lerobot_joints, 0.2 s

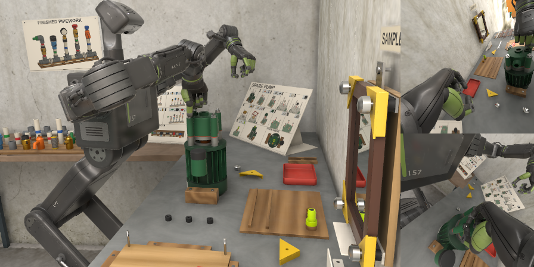R joints 106 41 -84 120 127 -66 -30, 300 -36 259, 0 0 -100, -32 95 0, 1, tips 18 35 105, 18 59 108, 6 44 68, -10 40 60, -21 39 55. L joints 117 86 -82 114 119 -75 4, 371 297 338, 0 -26 -97, -82 55 -15, 8, tips 18 -30 106, 18 -64 108, 6 -44 74, -10 -40 66, -22 -39 60. Torso joints 325. Base. Camera 723 -1034 487, -36 90 -25, 93 36 -5
{"right_j1.pos": 106.2, "right_j2.pos": 41.0, "right_j3.pos": -83.7, "right_j4.pos": 119.6, "right_j5.pos": 127.2, "right_j6.pos": -65.9, "right_j7.pos": -30.4, "right_grip.pos": 1, "right_thumb_x.pos": 17.6, "right_thumb_y.pos": 35.0, "right_thumb_z.pos": 105.4, "right_index_x.pos": 18.2, "right_index_y.pos": 58.8, "right_index_z.pos": 108.0, "right_middle_x.pos": 6.2, "right_middle_y.pos": 43.9, "right_middle_z.pos": 67.5, "right_ring_x.pos": -9.8, "right_ring_y.pos": 39.7, "right_ring_z.pos": 60.1, "right_little_x.pos": -21.0, "right_little_y.pos": 39.3, "right_little_z.pos": 54.7, "left_j1.pos": 117.4, "left_j2.pos": 86.4, "left_j3.pos": -82.2, "left_j4.pos": 114.3, "left_j5.pos": 118.6, "left_j6.pos": -75.0, "left_j7.pos": 3.8, "left_grip.pos": 9, "left_thumb_x.pos": 17.8, "left_thumb_y.pos": -30.3, "left_thumb_z.pos": 106.3, "left_index_x.pos": 17.9, "left_index_y.pos": -63.9, "left_index_z.pos": 107.9, "left_middle_x.pos": 6.0, "left_middle_y.pos": -43.6, "left_middle_z.pos": 74.0, "left_ring_x.pos": -9.7, "left_ring_y.pos": -40.1, "left_ring_z.pos": 66.1, "left_little_x.pos": -21.6, "left_little_y.pos": -39.4, "left_little_z.pos": 60.0, "t1.pos": 324.8, "forward.pos": 0.0, "left.pos": 0.0, "turn_left.pos": 0.0}

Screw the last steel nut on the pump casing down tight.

{"right_j1.pos": 114.5, "right_j2.pos": 45.7, "right_j3.pos": -90.1, "right_j4.pos": 128.7, "right_j5.pos": 115.3, "right_j6.pos": -55.5, "right_j7.pos": -1.2, "right_grip.pos": 0, "right_thumb_x.pos": 18.4, "right_thumb_y.pos": 41.2, "right_thumb_z.pos": 103.3, "right_index_x.pos": 19.3, "right_index_y.pos": 51.3, "right_index_z.pos": 104.4, "right_middle_x.pos": 6.2, "right_middle_y.pos": 43.9, "right_middle_z.pos": 64.5, "right_ring_x.pos": -9.8, "right_ring_y.pos": 40.7, "right_ring_z.pos": 57.1, "right_little_x.pos": -21.0, "right_little_y.pos": 40.3, "right_little_z.pos": 52.7, "left_j1.pos": 117.3, "left_j2.pos": 86.4, "left_j3.pos": -82.3, "left_j4.pos": 114.3, "left_j5.pos": 118.6, "left_j6.pos": -75.0, "left_j7.pos": 3.7, "left_grip.pos": 9, "left_thumb_x.pos": 17.7, "left_thumb_y.pos": -30.3, "left_thumb_z.pos": 106.6, "left_index_x.pos": 17.9, "left_index_y.pos": -63.7, "left_index_z.pos": 107.8, "left_middle_x.pos": 5.9, "left_middle_y.pos": -43.7, "left_middle_z.pos": 73.5, "left_ring_x.pos": -9.8, "left_ring_y.pos": -40.2, "left_ring_z.pos": 65.8, "left_little_x.pos": -21.3, "left_little_y.pos": -39.4, "left_little_z.pos": 59.5, "t1.pos": 325.2, "forward.pos": 0.0, "left.pos": 0.0, "turn_left.pos": 0.0}
